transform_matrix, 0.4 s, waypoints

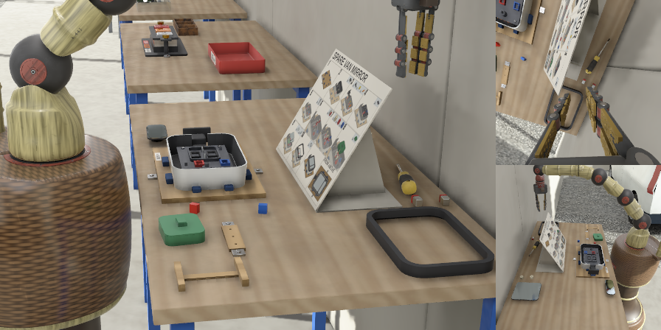R 675 -419 305, -1 1 -100, 100 0 -1, 34. Base. Camera -467 -1617 658, 50 80 -33, 85 -53 1
matrix: -0.003 1.000 -0.007 0.675 1.000 0.003 0.006 -0.419 0.006 -0.007 -1.000 0.305; gripper: 0.034
base: 0.000 0.000 0.000

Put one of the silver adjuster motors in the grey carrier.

matrix: 0.083 0.997 0.002 0.691 0.997 -0.083 0.002 -0.444 0.002 0.002 -1.000 0.138
